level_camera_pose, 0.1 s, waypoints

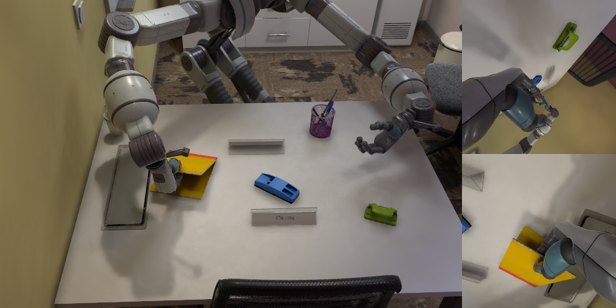R -169 1058 1131, 21 45 87, -9 89 -44, 1, tips 21 45 153, 28 66 155, 6 66 155. L 448 977 1208, -77 -50 -39, 45 -87 23, 38, tips 21 -29 153, 30 -87 154, 6 -87 154. Camera 1148, 0 66 75, 100 0 0
R458765533521545587491589456001t500500500i500500500m500500500 L612744552423450461545413523038t500500500i500500500m500500500

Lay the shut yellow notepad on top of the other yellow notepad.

R458768532519557580488582444000i499500500m501500500
